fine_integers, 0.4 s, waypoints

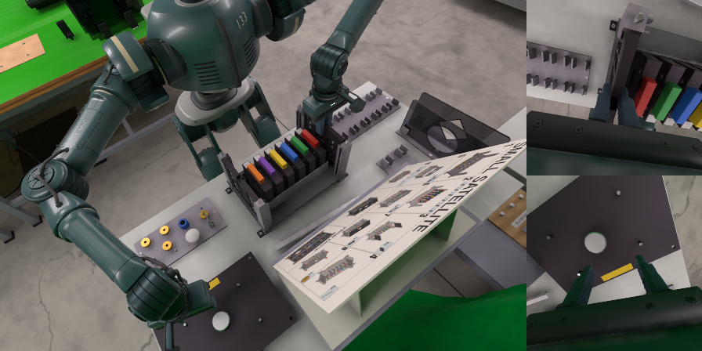R 544 -387 113, 0 0 -100, -27 -96 0, 62. L 360 127 155, 0 0 -100, 0 -100 0, 12. Base. Camera 731 -255 763, -49 23 -84, 57 81 -11
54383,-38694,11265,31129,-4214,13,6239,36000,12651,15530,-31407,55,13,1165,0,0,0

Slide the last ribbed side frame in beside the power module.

54365,-38703,11250,31130,-4214,8,6239,35987,12667,14741,-31404,45,12,0,-4,-2,0
